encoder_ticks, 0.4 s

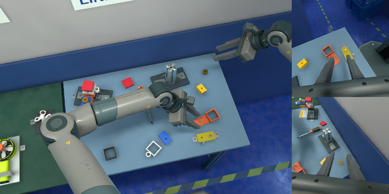R joints 52 40 -41 97 -107 73 -16, 719 -189 198, 37 53 -76, 82 -57 0, 42. L joints 75 30 -96 108 -85 50 -37, 488 -40 103, -19 -56 -81, -95 31 0, 43. Torso joints 762. Base. Camera 154 213 1123, 43 -7 -90, -22 -98 -3
2637,2508,1576,3152,832,2882,1868,42,2906,2390,950,3279,1075,2620,1628,43,762,0,0,2048

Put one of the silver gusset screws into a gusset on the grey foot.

2637,2508,1576,3151,832,2882,1868,42,2839,2364,916,3326,1000,2586,1623,43,762,0,0,2048
